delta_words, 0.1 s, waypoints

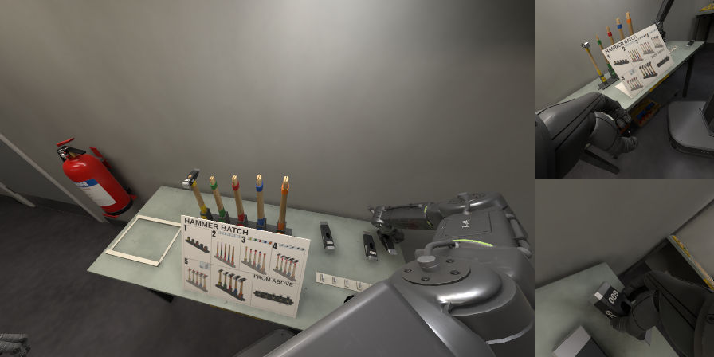R 513 726 377, 0 100 0, 100 0 4, 24, tips 13 20 104, 20 57 105, 6 57 105, -8 34 51, -18 33 46. L -524 525 -10, 31 92 -23, -50 -5 -86, 23, tips 13 -21 105, 20 -58 105, 5 -57 105, -8 -34 55, -18 -33 49. Base. Head -25 44. Camera 762, 0 70 72, 100 0 0

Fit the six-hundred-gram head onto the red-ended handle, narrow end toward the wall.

R left 23 up 56 away 8 tipnear 1 ccw 11 tipleft 1 close 15t502522493i499488496m499488496r500500499l500500499 L near 1 tipaway 0 open 1t500500500i500500500m500501500r500500500l500500499 B500500501 E501500
